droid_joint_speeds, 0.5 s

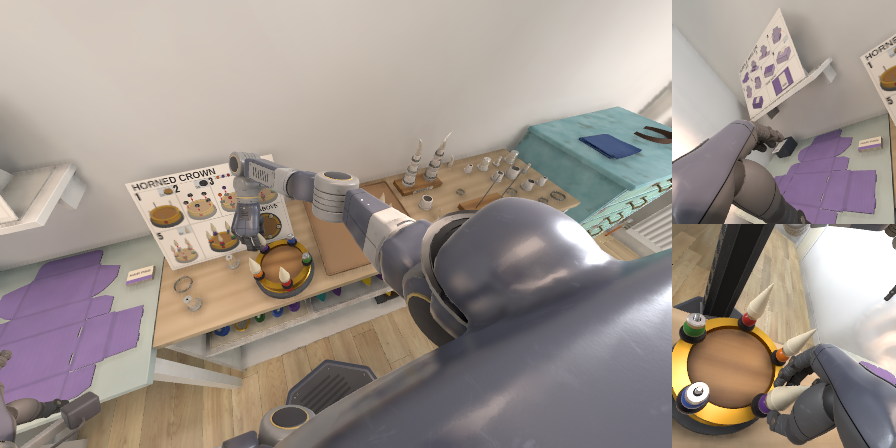R joints 3 72 -71 19 96 -101 -125, 549 -89 112, 0 0 -100, -77 64 0, 24, tips 15 24 124, 24 64 125, 6 62 125, -10 41 66, -21 39 59. L joints -81 29 127 141 22 -66 -44, 400 330 264, 54 17 -83, -79 -24 -57, 96, tips 15 12 123, 21 -106 124, 4 -106 125, -13 -107 122, -28 -104 102. Torso joints 623. Base. Head -37 52. Camera 94 -45 697, 50 -37 -78, -60 -80 0

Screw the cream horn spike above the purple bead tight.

[0.76, -0.34, 0.01, 1.20, -0.13, 0.79, 1.66, 0.95, 0.005, 0.041, -0.011, -0.003, -0.019, -0.005, -0.002, -0.019, -0.006, 0.000, 0.000, -0.009, 0.002, 0.003, -0.007, 0.01, -0.01, -0.01, 0.01, -0.01, -0.01, 0.02, 0.00, 0.000, 0.000, 0.000, 0.000, 0.000, 0.000, 0.000, 0.000, 0.000, 0.000, 0.000, 0.000, 0.000, 0.000, 0.000, -0.003, 0.000, 0.000, 0.000, 0.00, 0.00]
